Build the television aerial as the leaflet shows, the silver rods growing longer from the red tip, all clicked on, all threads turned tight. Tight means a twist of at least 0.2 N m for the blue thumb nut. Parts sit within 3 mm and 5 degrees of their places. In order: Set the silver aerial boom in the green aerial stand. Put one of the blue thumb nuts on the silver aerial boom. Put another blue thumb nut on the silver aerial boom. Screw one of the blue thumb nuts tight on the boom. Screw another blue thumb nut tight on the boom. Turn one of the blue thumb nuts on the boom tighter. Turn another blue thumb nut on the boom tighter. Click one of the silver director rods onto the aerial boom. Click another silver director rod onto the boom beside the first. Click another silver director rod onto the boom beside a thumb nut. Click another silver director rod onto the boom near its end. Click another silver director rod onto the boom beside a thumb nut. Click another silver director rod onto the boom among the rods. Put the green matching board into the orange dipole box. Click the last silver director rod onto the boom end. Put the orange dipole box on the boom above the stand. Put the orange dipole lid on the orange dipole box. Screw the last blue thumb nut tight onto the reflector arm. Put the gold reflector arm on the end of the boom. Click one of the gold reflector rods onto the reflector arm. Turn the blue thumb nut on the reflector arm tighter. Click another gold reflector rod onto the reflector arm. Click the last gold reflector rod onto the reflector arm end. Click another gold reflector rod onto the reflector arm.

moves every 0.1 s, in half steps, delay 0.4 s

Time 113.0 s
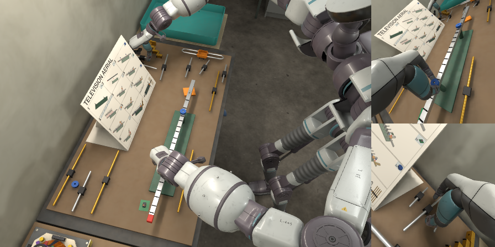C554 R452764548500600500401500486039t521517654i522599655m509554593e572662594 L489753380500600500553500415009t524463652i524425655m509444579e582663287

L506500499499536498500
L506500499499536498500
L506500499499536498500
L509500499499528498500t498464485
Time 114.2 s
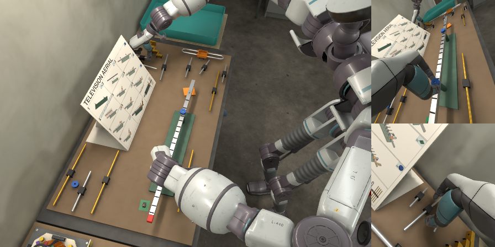C554 R452764548500600500401500486039t521517654i522599655m509554593e572662594 L488753380498600501526501404009t527463652i524424655m509444579e579668289

L513500502500536496500t501464485i509545477
L514500501498536497500t506463485i509543479
L514500501498538497500
L510498494499538498500t508479491i507533482
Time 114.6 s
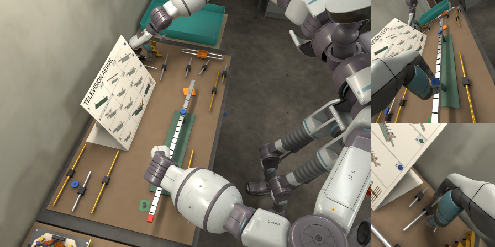C554 R452765548500600500401500487039t521517654i522599655m509554593e572662595 L488753380499600500513501401006t520461652i524425655m509444579e576670291

L505498492499536498500e476502521
L506500490499534498500t505516507i499492502m500502514e474498523
L506500490499534498500t505512507
L507500491499528498500t506508506
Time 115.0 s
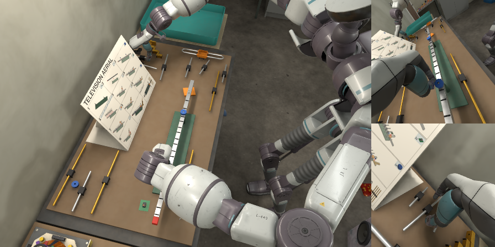C554 R452765548500600500401500487039t521517654i522599655m509554593e572662595 L489753381500600501487500401000t517442646i526437652m509444579e571673296

hold
Lt502497501i500499500
L502498499500500500500t501497500i500502500
Lt503482493i503518493m500500498
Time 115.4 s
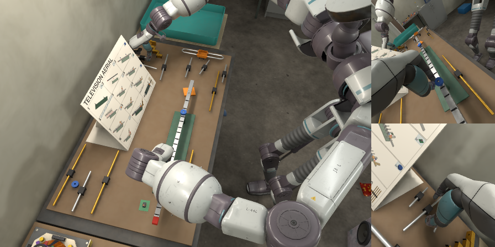C554 R452764548500600500401500486039t521517654i522599655m509554593e572662594 L489753381499600501464501407000t519452652i524429655m509446591e566673300

Lt505467485i506533485m500501496
Lt507462480i508539479
Lt507471484m500500496
Lt509473485m500500497
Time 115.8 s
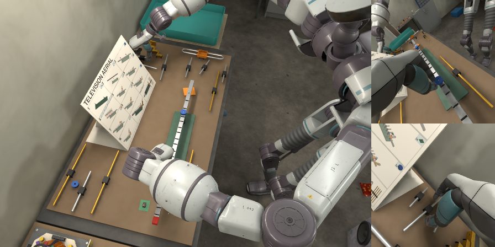C554 R452764548500600500401500486039t521517654i522599655m509554593e572662594 L488752380499600501461501408000t520451653i524429655m509446592e566673301

R501510497t500504500i500496500 L504494495t508481489i506528485
R499526498i500495500 L504488495t506504499i502507496m500500502
R497534499t500504500i500495500 L504486495500490500500t504527504i499486501
R500528500t500504500i500495500 L507486496497474499500t504531504i499481502m500500503
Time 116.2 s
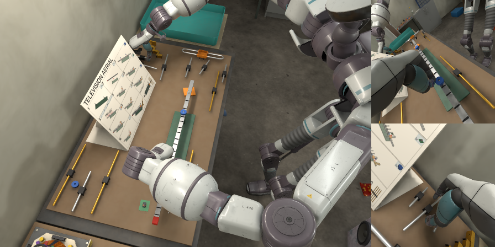C554 R452764548500600500401500486039t521517654i522599655m509554593e572662594 L488752381499600501461501408000t517439648i525433654m509446588e566673301

R502518499500504500500t500504500i500495500 L510492494497464499500m500500504e529486471
R502510499500510500500t500504500i500495500 L509496495500462500500t501511501i499491501e534486471
R500506500500518500500t501505500i501495500 L508500498500462500500i499498500e534490471
R497500499501524502500t501505500i501495500 L508500498500464500500t501500501e535490472
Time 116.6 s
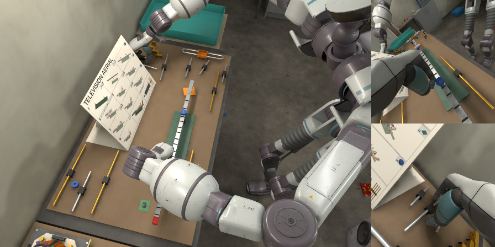C554 R451770548500600500401500486032t521521654i522594655m509554593e570664593 L489751380499600501466500406000t519454650i525426654m509446589e568672298

R502504499500526500500t501505500i501495500 L510504497500464500500i499501500e535494472
R500500500500528500500t500505500i500495500 L504496495501464502500e532486476
R501504502500520500500t500505500i500495500 L509502495503464501500
Rt500506500i500495500 L505496497501462502500t500499500
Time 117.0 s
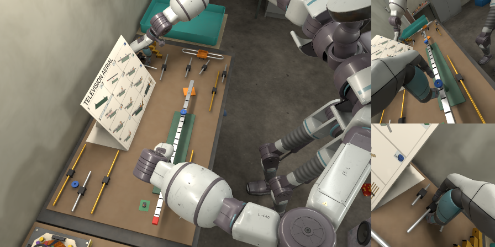C554 R451772548500600499400500496024t521526654i522587655m509554593e569666593 L491750380500600499494499400021t521471652i523413656m509446593e575669292

Rt501511497i502490497m500500499 L508502498500462500500
Rt502526492i504475492m500500496 L503500501501464502500
Rt504540484i507462483 L500500500501464502500e518476487
Rt505541484i507461483m500500496 L500500500500464500500
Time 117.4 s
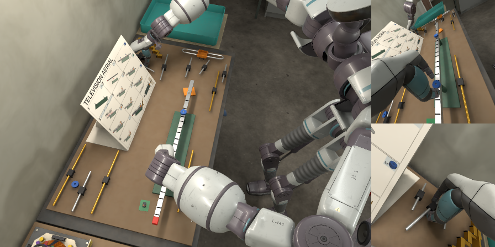C554 R451772548500600499401500513017t521531654i523583655m509554593e569666592 L492750379500600500522500402020t521470653i523414656m509446593e582666287

Rt506541484i508460482m500500496 L499500498500464500500
Ri507460482m500500496 L499498498500462500500
Rm500500496 L502500499500462500500
Rm500500496 L500498500499462503500
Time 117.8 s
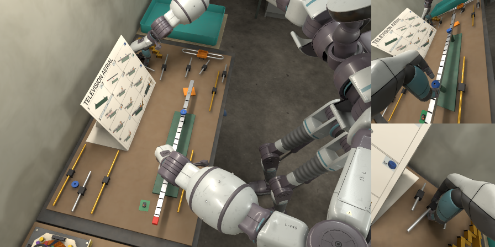C554 R451772548500600499401500513013t520534653i524581654m509554590e569667592 L493750379500600500548500412019t521470653i523414656m509446593e585662285

L500502500498464501500
Rm500500496 L500500500500464500500e503498498
L500500500500462500500
L500500500500462500500
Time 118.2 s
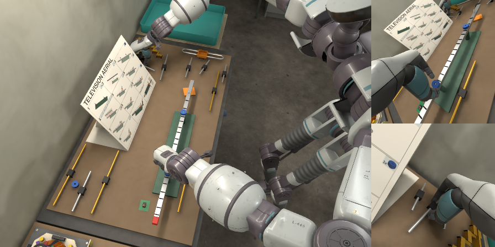C554 R451772548500600499401500513013t520534653i523581654m509554585e569666592 L493750378500600500571500429019t521470653i523414656m509446593e588659284

Rt507541484m500501498 L501502502500462500500
L500500500498462501500
L500500500498464501500
L500500500498464501500e488508507
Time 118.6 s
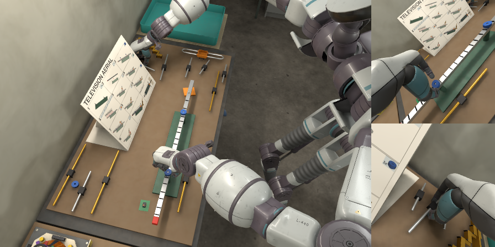C554 R451772548500600499401500513013t520534653i523581654m509554580e569666592 L493750378500600500587500451019t521470653i523414656m509446593e588660283

L501500502500464500500
L500500500500462500500
L502502499498462501500
L500500500498464501500e475506517
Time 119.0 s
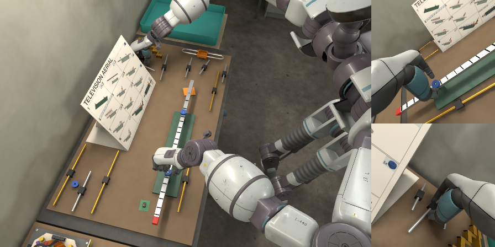C554 R451772548500600499401500513014t520534653i523581654m509555579e569666592 L493750378500600500597500477019t521470653i523414656m509446593e586663284

L500504500498464501500
R500500500 L500508500498464501500
L501512502499464498500
L501512502499462498500e466508525
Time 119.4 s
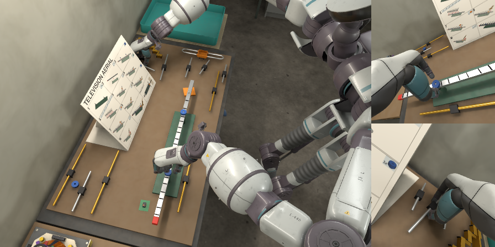C554 R451772548500600499401500513014t520534653i523581654m509555579e569666592 L493750378500600500600500506019t521470653i523414656m509446593e583666287

Rt508541484i507461483 L500512500498462501500e466508525
L500508500498464501500e469510526
L500506500499476498500
L498500501499490498500
